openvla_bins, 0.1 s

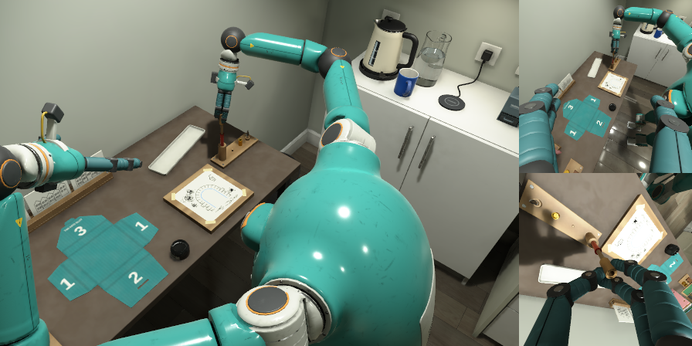R -122 -177 1324, -20 88 43, 7 46 -89, 0, tips 0 -8 143, 12 15 147, -12 -5 140. L -283 -32 721, 14 -14 98, 97 22 -11, 126, tips 0 75 145, 12 -74 147, -12 -74 147. Base. Camera 999, 5 -71 -70

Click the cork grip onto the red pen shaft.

128 129 129 128 128 128 0 128 128 128 128 128 128 128 128 128 128 128 128 128 128 128 255 128 128 128 128 128 128 128 128 128 128 128 128
